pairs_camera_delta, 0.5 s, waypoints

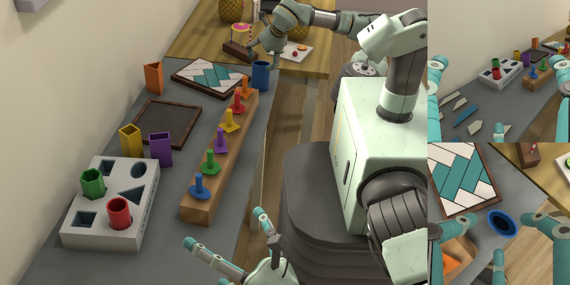R 168 -292 1613, -23 39 89, 97 14 19, 67, tips 0 -41 146, 36 21 146, -36 21 147. L 21 178 793, -59 -38 71, 71 -66 23, 142, tips 0 82 147, 71 -41 147, -71 -41 147. Base. Camera 943, -2 -77 -64

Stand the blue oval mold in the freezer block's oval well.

R: position x=-6 y=+25 z=+35 rotation rx=-0.4 ry=-0.2 rz=-0.2 grip=+1 thumb thumb_x=+0 thumb_y=+0 thumb_z=+0 index index_x=+0 index_y=+0 index_z=+0 middle middle_x=+0 middle_y=+0 middle_z=+0 | L: position x=+0 y=+0 z=+0 rotation rx=+0.0 ry=+0.0 rz=+0.0 | base forward=+0 left=+0 turn_left=+0.0
